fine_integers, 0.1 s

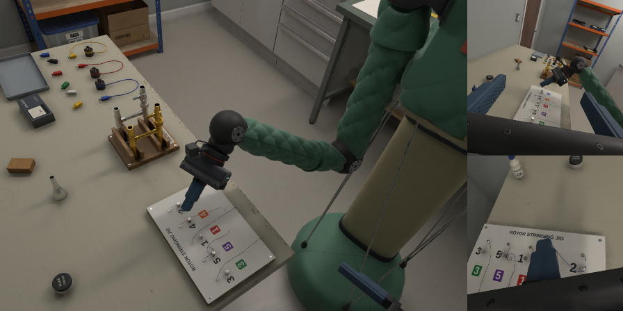R 699 -344 966, 72 13 -68, 17 -99 0, 0. L 749 16 1170, -4 -100 -9, -100 3 5, 110. Camera 1010 16 1684, -53 -41 -74, -69 72 9
69939,-34437,96574,-28111,-2389,-12160,0,74883,1623,116995,12752,-12546,11014,11000

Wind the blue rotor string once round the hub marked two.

72617,-38000,96220,-27967,-2365,-12474,0,74881,1621,116988,12750,-12560,11021,11000
